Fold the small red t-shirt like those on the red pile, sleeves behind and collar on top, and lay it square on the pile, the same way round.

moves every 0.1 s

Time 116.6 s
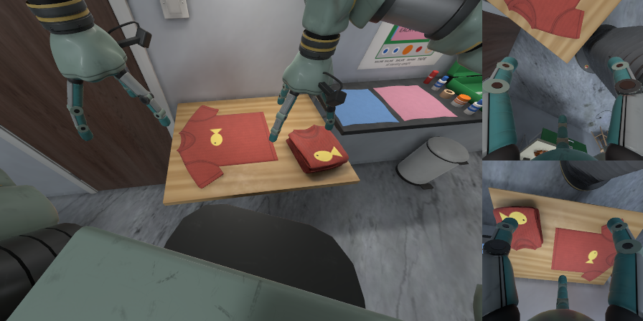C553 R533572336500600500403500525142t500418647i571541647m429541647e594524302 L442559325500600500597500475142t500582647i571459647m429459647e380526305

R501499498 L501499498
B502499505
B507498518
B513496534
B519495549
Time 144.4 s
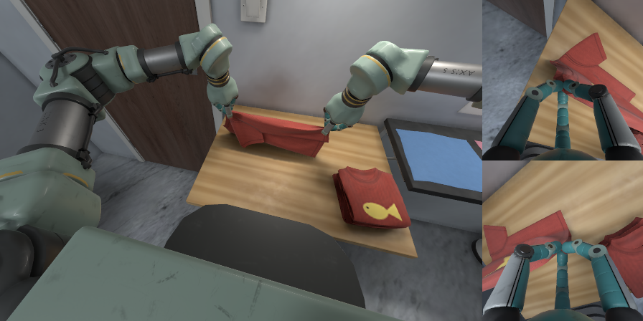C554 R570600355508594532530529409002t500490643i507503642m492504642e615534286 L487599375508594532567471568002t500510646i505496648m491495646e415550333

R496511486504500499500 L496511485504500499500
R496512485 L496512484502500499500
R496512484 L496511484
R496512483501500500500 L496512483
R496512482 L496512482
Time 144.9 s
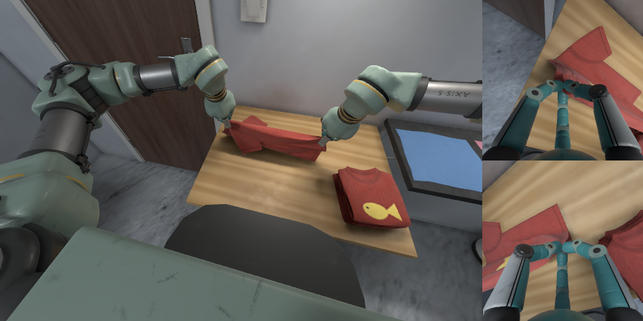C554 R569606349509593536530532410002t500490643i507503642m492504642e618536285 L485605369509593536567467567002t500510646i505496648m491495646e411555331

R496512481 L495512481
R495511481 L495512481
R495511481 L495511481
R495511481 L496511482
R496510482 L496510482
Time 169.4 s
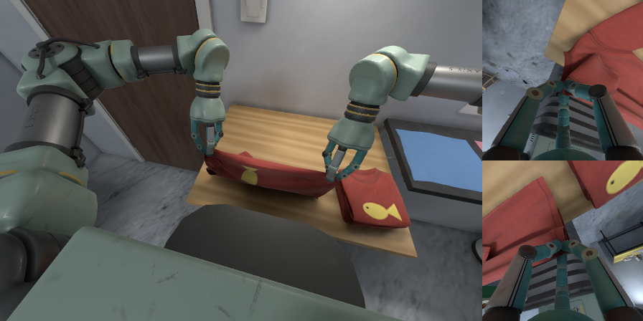C554 R559598309490591459531463412002t500490646i505503648m489505647e616534286 L475598330490591459566537565002t500510646i504497647m489496646e414545332

R502506505 L501506505
R502508507 L502508506
R502510508 L502510508
R503511509 L503511510
R503512511 L503512511
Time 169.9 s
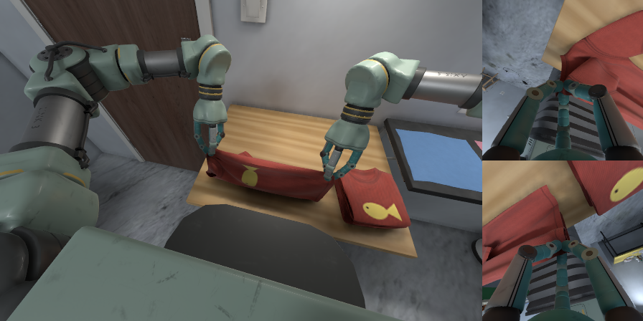C554 R560602312490590459531463412002t500490646i505503648m489505647e615536287 L476602333490591459566537565002t500510646i504497647m489496646e415546332

R504514512 L503514511
R504515512 L503515512
R503515512 L503515513
R503515513 L504514513
R503514513 L503514512
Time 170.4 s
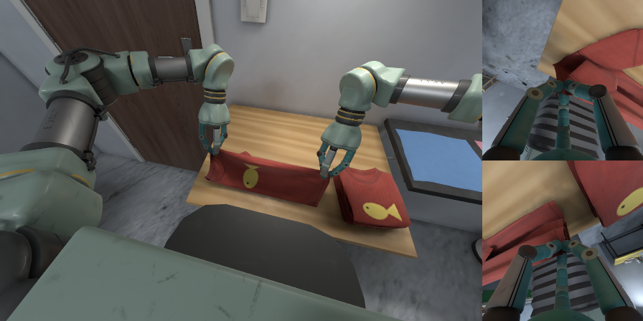C554 R561609318490590458531463412002t500490646i505503648m489505647e612540290 L477609339490590459566537565002t500510646i504497647m489496646e419549334

R503514512 L503514511
R503513510 L503513511
R503512509 L503511510
R503509508 L502509508
R502508507 L502508506
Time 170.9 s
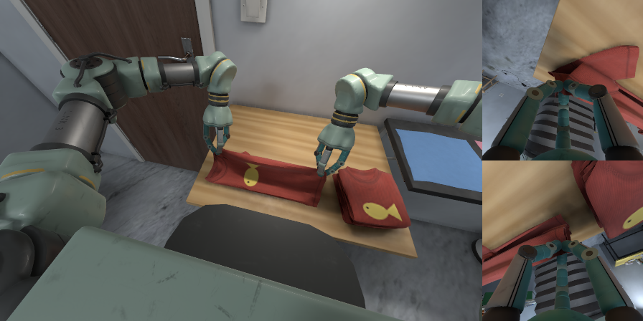C554 R563615323490590459531463412002t500490646i505503648m489505647e610543293 L478615344490590459566537565002t500510646i504497647m489496646e423552335

R501505505 L501506505
R501503503 L501504503
R501501501
hold
hold
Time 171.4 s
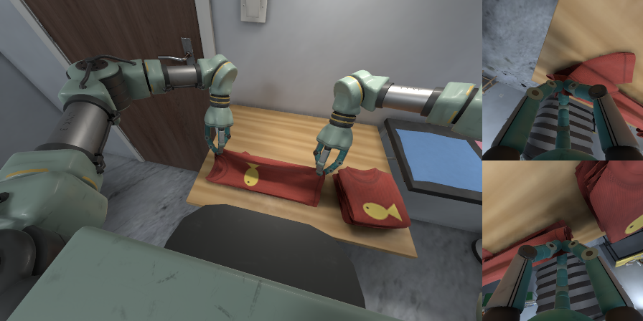C554 R563617325490591459531463412002t500490646i505503648m489505647e609544294 L479617346490591459566537565002t500510646i504497647m489496646e424553335

hold
R500500499 L500499499
R500501500 L500500500
R500502502 L501502502
R501504503 L501504503
R502506504 L501506505
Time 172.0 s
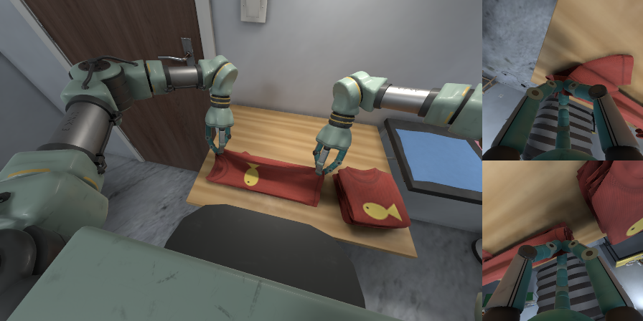C554 R563618326490591459531463412002t500490646i505503648m489505647e608545294 L479618347490591459566537565002t500510646i504497647m489496646e425553335

R502507505 L501507506
R502508507 L502508507
R502509508 L502509508
R502511509 L503510508
R503511509 L502511509
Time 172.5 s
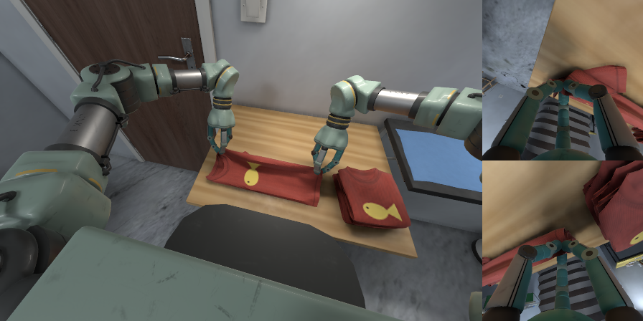C554 R564623330490590459531463412002t500490646i505503648m489505647e606547296 L480623351490591459566537565002t500510646i504497647m489496646e428555336

R503511510501500500500 L503511510
R503510510 L503510510
R503510510 L503510510
R503510510 L502510510
R502509509 L503509510
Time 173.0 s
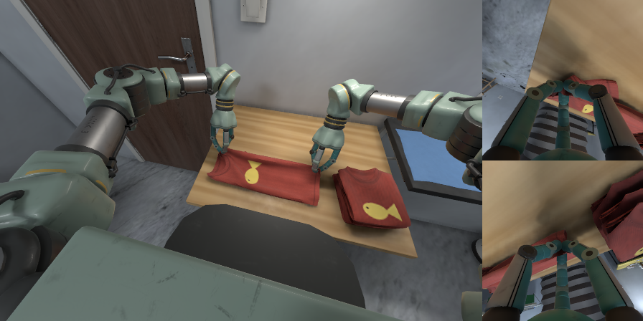C554 R566628335490591459531464412002t500490646i505503648m489505647e602551299 L481628356490591459566537565002t500510646i504497647m489496646e432558337

R502509509 L503508510
R502508508 L502507509501501500500
R502507508 L502507508
R502505507 L502506507
R502504507 L502505507
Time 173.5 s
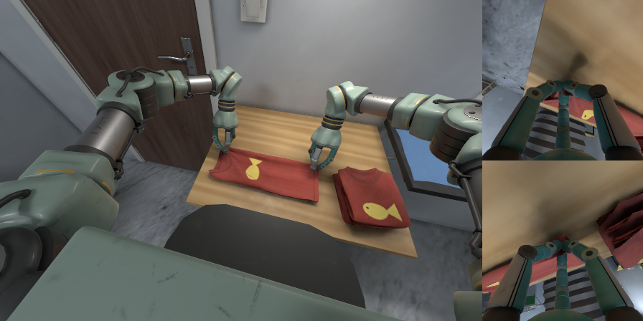C554 R567631339490591459531464412002t500490646i505503648m489505647e598554301 L482631360490591459567537565002t500510646i504497647m489496646e437560337

R502504505 L502504506
R501503504 L501503504
R501502502 L501501502
R501501501 L501500501
hold
